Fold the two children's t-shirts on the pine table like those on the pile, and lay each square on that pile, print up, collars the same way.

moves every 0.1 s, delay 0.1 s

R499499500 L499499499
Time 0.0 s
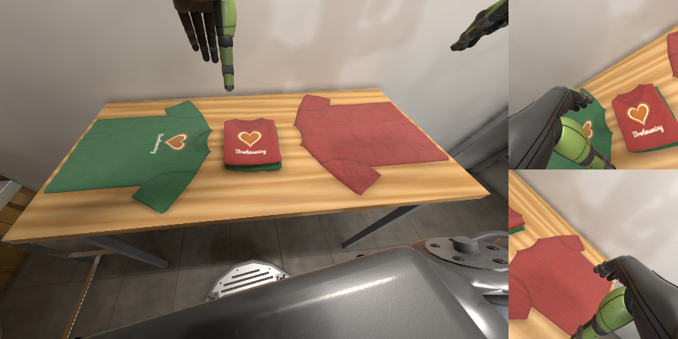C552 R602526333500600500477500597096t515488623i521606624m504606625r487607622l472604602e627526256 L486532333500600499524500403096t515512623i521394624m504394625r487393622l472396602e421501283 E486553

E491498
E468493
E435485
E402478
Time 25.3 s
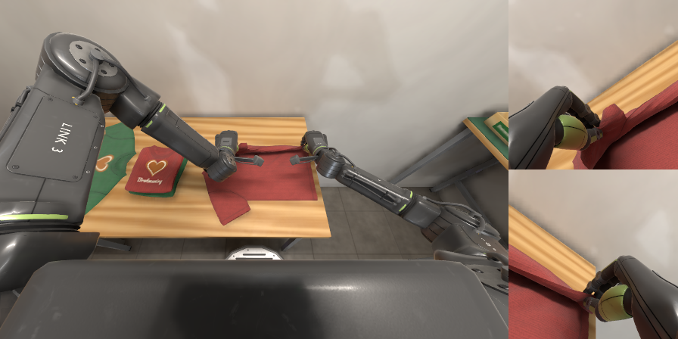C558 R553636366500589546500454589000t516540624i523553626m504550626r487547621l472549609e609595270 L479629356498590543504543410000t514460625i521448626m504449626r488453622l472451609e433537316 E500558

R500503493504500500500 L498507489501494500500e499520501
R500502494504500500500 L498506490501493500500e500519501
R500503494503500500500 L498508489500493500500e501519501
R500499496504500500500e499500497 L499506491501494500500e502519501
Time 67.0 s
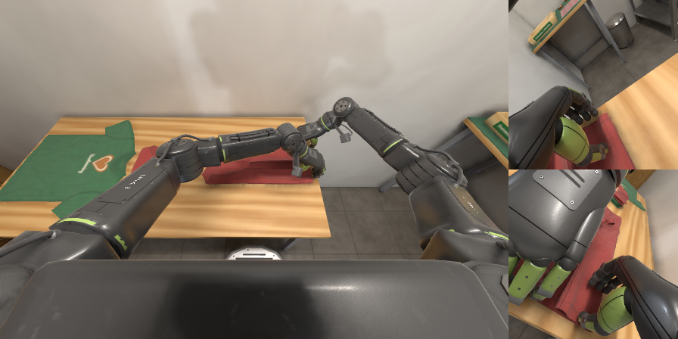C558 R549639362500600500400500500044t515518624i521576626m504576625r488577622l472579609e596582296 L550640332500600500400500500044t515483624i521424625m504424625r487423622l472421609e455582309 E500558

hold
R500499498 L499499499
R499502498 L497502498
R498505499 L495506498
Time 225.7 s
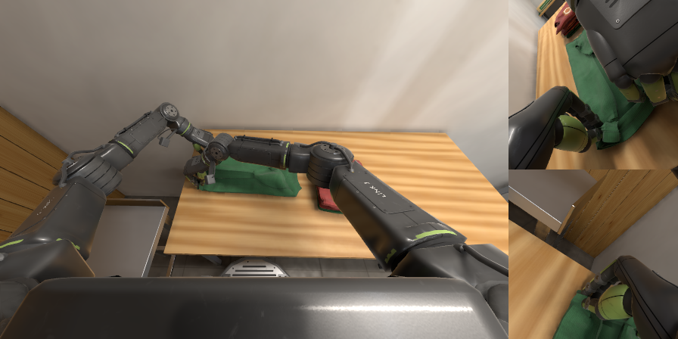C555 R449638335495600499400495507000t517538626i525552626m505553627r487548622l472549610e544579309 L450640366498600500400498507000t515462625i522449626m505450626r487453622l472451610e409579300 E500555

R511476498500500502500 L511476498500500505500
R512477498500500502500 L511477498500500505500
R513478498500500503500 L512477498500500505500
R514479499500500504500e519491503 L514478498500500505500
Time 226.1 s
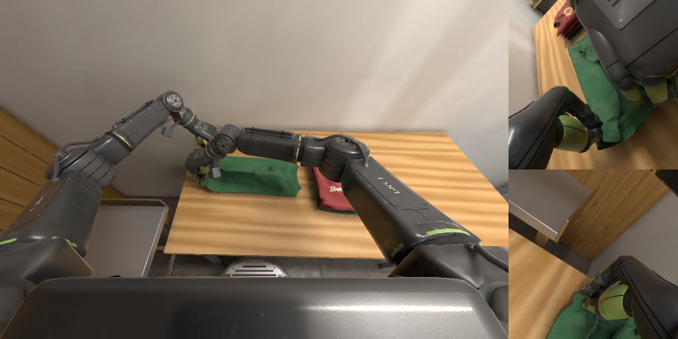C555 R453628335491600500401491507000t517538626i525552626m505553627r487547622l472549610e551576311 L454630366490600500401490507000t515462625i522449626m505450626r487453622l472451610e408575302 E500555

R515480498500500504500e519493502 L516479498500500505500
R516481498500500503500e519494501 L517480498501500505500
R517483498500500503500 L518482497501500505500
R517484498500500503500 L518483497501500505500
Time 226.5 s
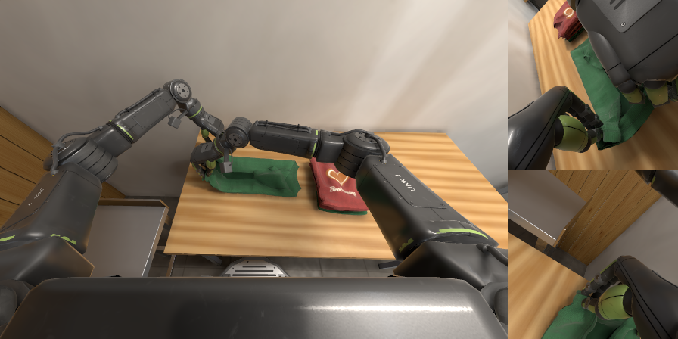C555 R459620334485599500401485508000t517538626i525552626m505553627r487547622l472549610e562573312 L461621365482598501402482507000t515462625i522449626m505450626r487453622l472451610e410570305 E500555

R519486497500500504500 L519485497500500505500
R520487498500500504500 L521486498500500505500
R519489498500500503500 L519488498500500505500e514488509
R516491498500500503500 L517490498500500504500e513489508
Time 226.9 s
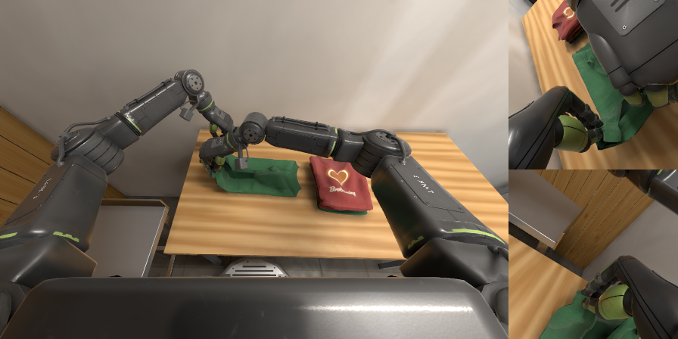C555 R467614334480598501402480508000t517538626i525552626m505553627r487547622l472549610e571572311 L469616365474597501404474507000t515462625i522449626m505450626r487453622l472451610e415565308 E500555

R513493498 L513492498501500503500e511494506
R509495498500500501500 L510495498501500502500
R504497498 L505497498500500501500
hold
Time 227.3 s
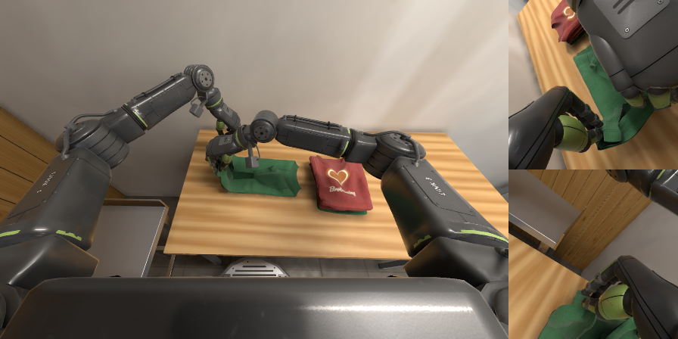C555 R471612334478598501403478508000t517538626i526552626m505553627r487547622l472549610e575572310 L473614365471596502404471507000t515461625i522449626m505450626r487453622l472451610e417564310 E500555

hold
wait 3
R500499499 L500499498
hold
hold
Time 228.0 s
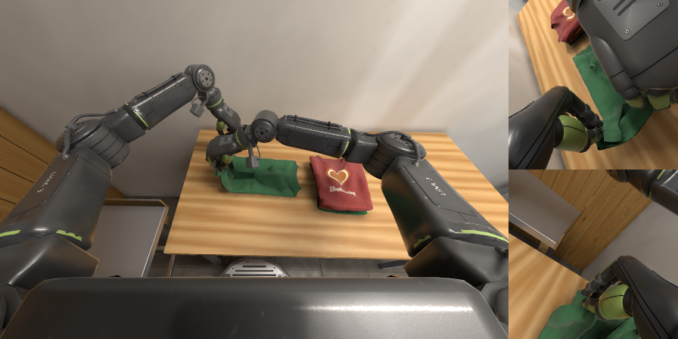C555 R470613334478598501403478508000t517538626i526552626m505553627r487547622l472549610e576572310 L472614364471596501404471507000t515461625i522449626m505450626r487453622l472451610e418564310 E500555

L500499499
hold
B500496500
B499485500
R502499499500500501500 B498470500
B497457500
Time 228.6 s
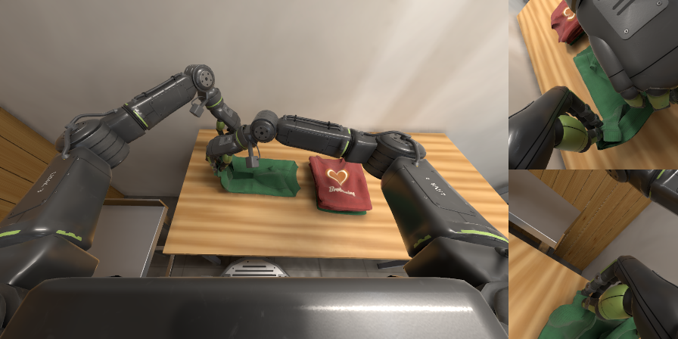C555 R471613333479598500403479508000t517538626i526552626m505553627r487547622l472549610e581572309 L473614364472596501404472507000t515461625i522449626m505450626r487453622l472451610e423564310 E500555

B497450499
B496449499
B497454500
R494499498 B498464500
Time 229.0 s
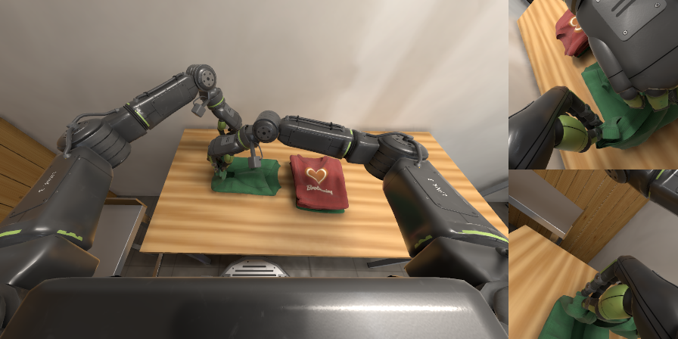C555 R470613334477597500403477508000t517538626i526552626m505553627r487547622l472549610e577572309 L472613364471596501405471507000t515461625i522449626m505450626r487453622l472451610e419564310 E500555

B499480500
hold
hold
hold
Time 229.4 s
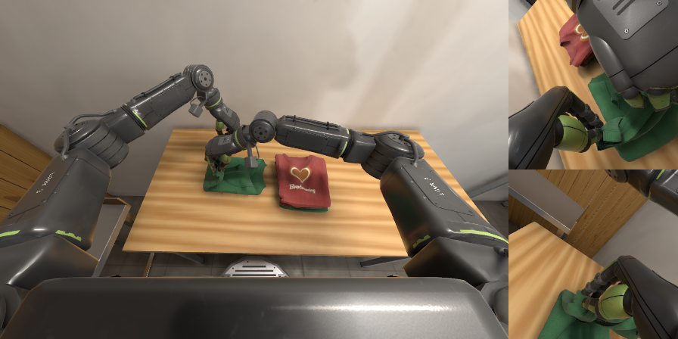C555 R469612334477597500403477508000t517538626i526552626m505553627r487547622l472549610e573572310 L471614365471596501405471507000t515461625i522449626m505450626r487453622l472451610e415564310 E500555

hold
hold
hold
hold
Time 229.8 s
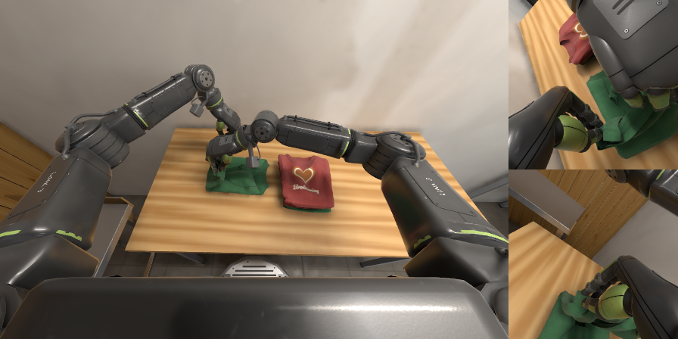C555 R471613334478597501403478508000t517538626i526552626m505553627r487547622l472549610e576572309 L473614364471596501404471507000t515461625i522449626m505450626r487453622l472451610e418564310 E500555

hold
hold
hold
hold
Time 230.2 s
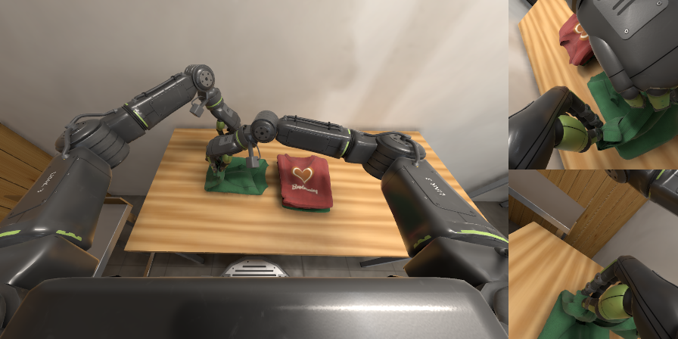C555 R470612333478597500403478508000t517538626i526552626m505553627r487547622l472549610e576572310 L472614365471596501404471507000t515461625i522449626m505450626r487453622l472451610e418564310 E500555

hold
R504499499500500501500 L504499498500500501500
R507500498500500502500 L507500498500500503500
R511501498501500503500 L512501498501500504500
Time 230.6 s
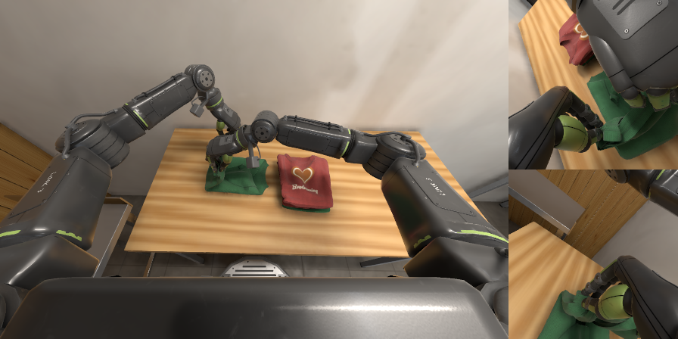C555 R471613334477597500403477508000t517538626i526552626m505553627r487547622l472549610e576573309 L473614364471596501405471507000t515461625i522449626m505450626r487453622l472451610e418564310 E500555

R514502497501500504500 L515502498501500505500
R517504498501500505500 L518504497501500507500
R518505498501500505500 L519505497501500508500
R519507497501500505500 L520506497501500508500
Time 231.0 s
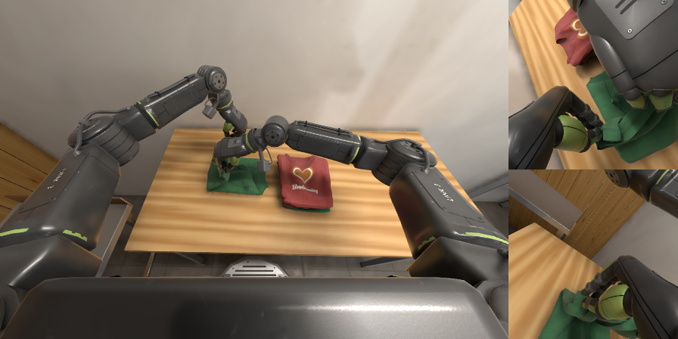C555 R476614333472596502404472507000t517538626i526552626m505553627r487547622l472549610e583576306 L478615364464593502407463506000t515461625i522449626m505450626r487453622l472451610e424563312 E500555

R518506497501499506500 L519507497501500508500
R518507498500499506500 L519508497501500507500
R517508498500500505500 L518508498501500507500
R516510497501500505500 L518510498501500507500
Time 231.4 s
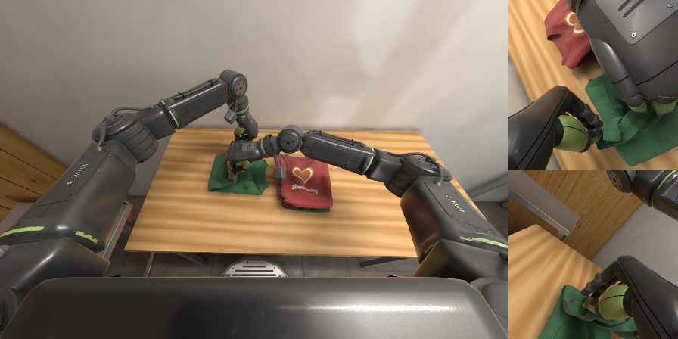C555 R483617333464593502407464506000t517538626i526552626m505553627r487547622l472549610e591581300 L486618363453588503412453506000t515461625i522449626m505450626r487453622l472451610e434563314 E500555

R516511497501500505500 L517511497501500507500
R516511498500500505500 L517512497501500507500
R516513498500500504500 L516513497501500507500
R516514498500500504500 L515514497500500508500
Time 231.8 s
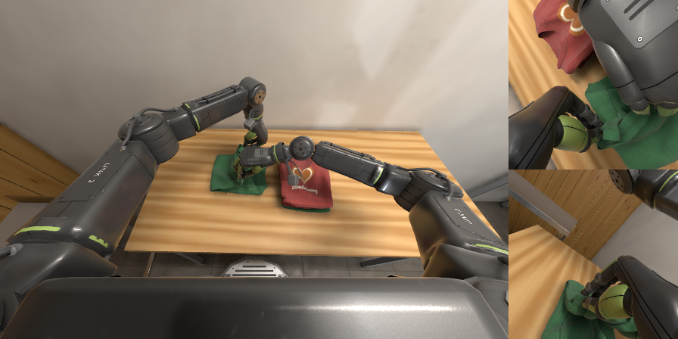C555 R491622332456590503410456506000t517539626i526552626m505553627r487547622l472549610e598587291 L494624363443582504418442505000t515461625i522449626m505450626r487453622l472451610e449564315 E500555

R514513498500500504500 L513514498500500508500
R512513498500500504500 L512512498501500507500
R509511498500500504500e504508489 L509510498501500506500
R507508499 L506507498501500504500
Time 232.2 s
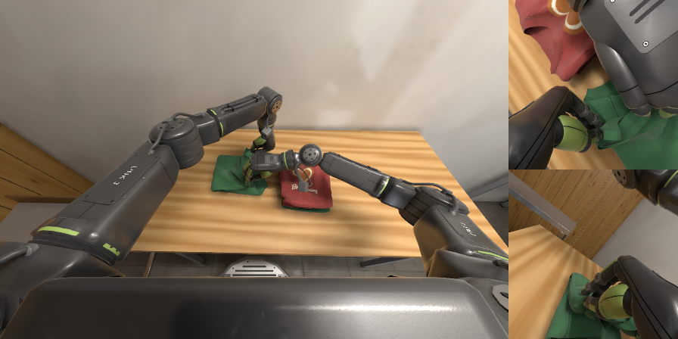C555 R496628331451587503413451506000t516540625i526552626m505552626r487547622l472549610e599592286 L499629363434575504425434505000t515461625i522449626m505450626r487453622l472451610e460565313 E500555

R504506499501500501500 L503504498501501503500
R501503499 L500502498
hold
hold
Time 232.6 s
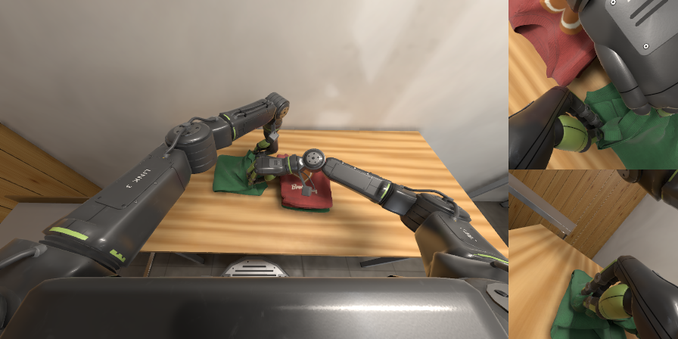C555 R499631331449586504414449505000t516540625i526552626m505552626r487547622l472549610e600593283 L501632363431572505428431505000t515461625i522449626m505450626r487453622l472451610e467566311 E500555

hold
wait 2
R498498499
hold
hold
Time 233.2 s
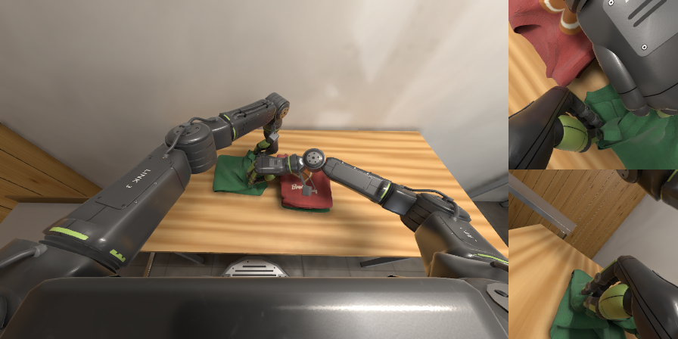C555 R499631332449586504414449505000t516540625i526552626m505552626r487547622l472549610e600593283 L501632362431572505428431505000t515461625i522449626m505450626r487453622l472451610e466566311 E500555

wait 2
Rt502525489i494487494m499494496r500504500l499503500 Lt503477490i498512495m499505496r500497500l499497500
Rt500505496i495501498m499506498r499514501l498511501 Lt501495496i499495500m499493498r500490501l499488501
Rt500488499i498513499m499513499r500517501l499518501 Lt500511500i500486500m499481502r500478502l500484500
Rt501483500i499514499m500511499r500517501l501515500 Lt501515501i500485500m500486500r500484501l501485500
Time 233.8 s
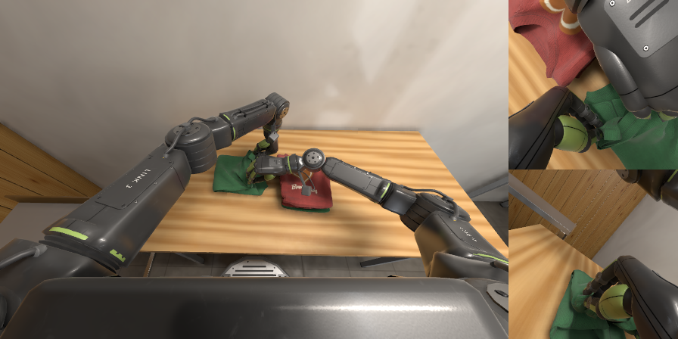C555 R498631332449586504414449505000t514541624i522555626m504556625r487556622l470557610e600593283 L501632363431572505428431505000t515460623i521445626m504445625r487446622l471443610e466566311 E500555

Rt501482500i499514499m500511500r501510499 Lt500516501i500486499m500489499r501492499l501493499
Rt500492500i499506500l502505499 Lt500507500i500494499r500497498l501494499
Rt500499500i500501500l501503499 Lm500498500
Rm500501501
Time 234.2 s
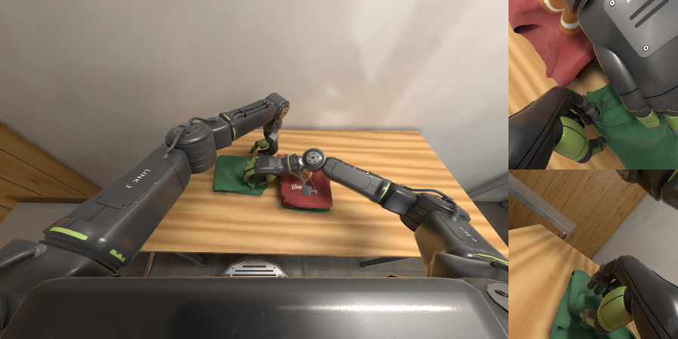C555 R498631332449586504414449505030t515524624i521569625m504568625r488568622l472569610e600593283 L501632363431572505428431505029t515475624i521431625m504432625r488433622l472432609e466566311 E500555

Lr500499500
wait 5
R500497499 L498496498500499499500
R500493499500500498500 L498493499499499497500
R499489499499500496500 L497489499499500494500
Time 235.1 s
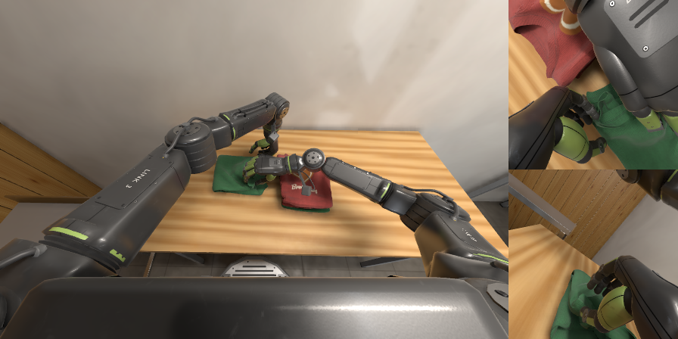C555 R499630331449586503414449505029t515525624i521568625m504569626r488569622l473571609e600593283 L501632362431572505428431505029t515475624i521431625m504431626r487431621l473430609e466566311 E500555

R498487499499500495500 L497487499500500492500
R497488499499500494500 L495486499500500491500
R496488499500500493500 L494487498499500491500
R494489499500500492500 L492488498499500490500e476497505
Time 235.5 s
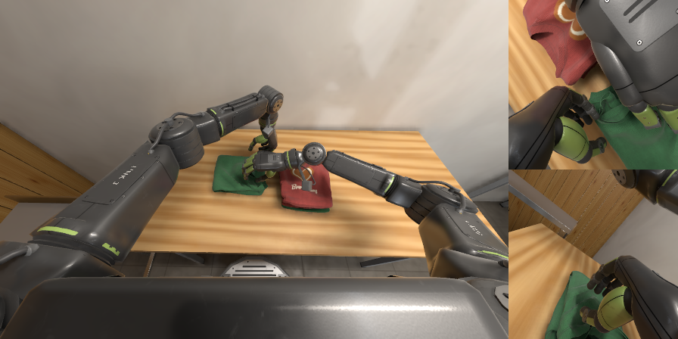C555 R498626332456590502410456506029t515525624i521568625m504569626r488569622l473571609e601586288 L500627363441580504420440505029t515475624i521431625m504431626r487431621l473430609e455565314 E500555

R492490499500500492500 L491489498499500490500e474497503
R489491499499500493500 L489490499500500490500
R487492499499500493500 L487491499500500491500
R488494499500500494500 L488494499499499492500
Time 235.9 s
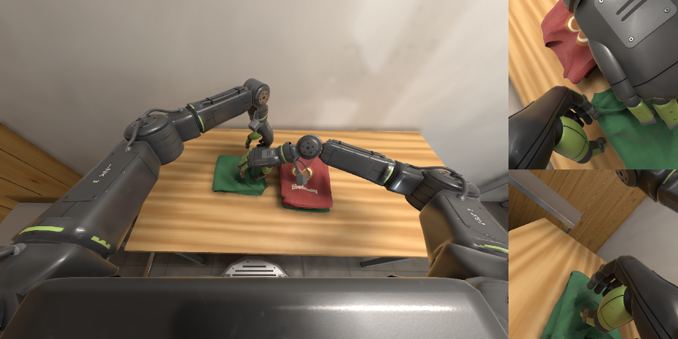C555 R496622332465594502407465507029t515525624i521568625m504569626r488569622l473571609e599582293 L498623362451587503413451506029t515475624i521431625m504431626r487431621l473430609e445564315 E500555

R491496499500500495500 L490495498499499494500
R495497499
L498498499500500499500
R500499499
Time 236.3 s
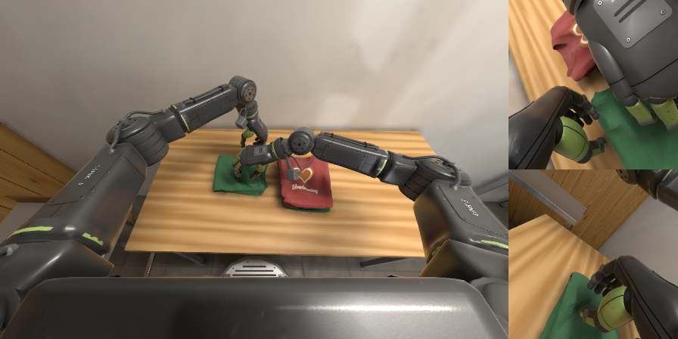C555 R493621332472596502404472507029t515525624i521568625m504569626r488569622l473571609e596579297 L494621362459591502409459506029t515475624i521431625m504431626r487431621l473430609e438565314 E500555

hold
hold
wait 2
R501499499 B500500501
R503499499 B500500503
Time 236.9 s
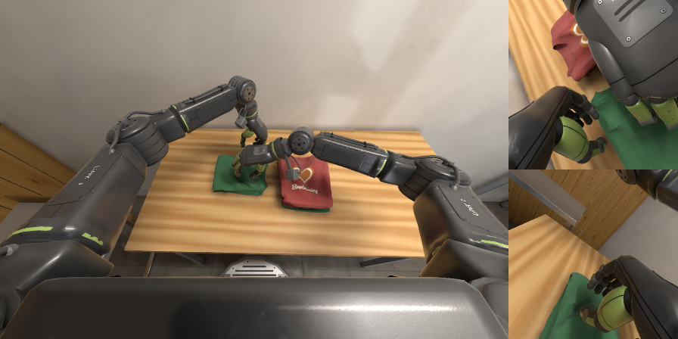C555 R493621332472596502404472507029t515525624i521568625m504569626r488569622l473571609e596579297 L494621362459591502409459506029t515475624i521431625m504431626r487431621l473430609e438565314 E500555

R504499498500501500500 B500500506
R505499498500502500500 B500501508
R507499499500502499500 B500501509
R508499499500502499500e507495497 B501501511
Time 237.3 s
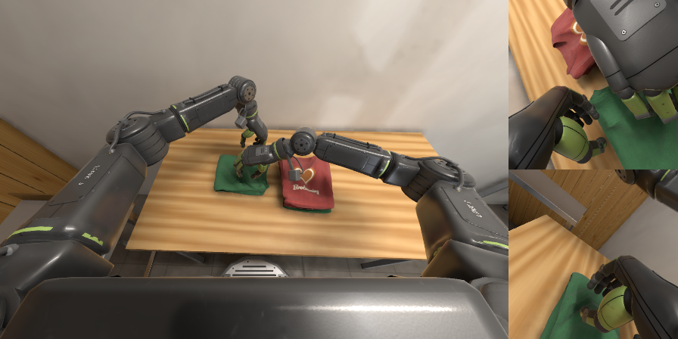C555 R495621332472596502404472509029t515525624i521568625m504569626r488569622l473571609e598578296 L494621362459591502409459506029t515475624i521431625m504431626r487431621l473430609e437565314 E500555

R510499499500503500500e509495496 B501501513
R511499499500503500500 B501502514
R513500499500503500500 B500502515
R513498498501503500500 B500502517
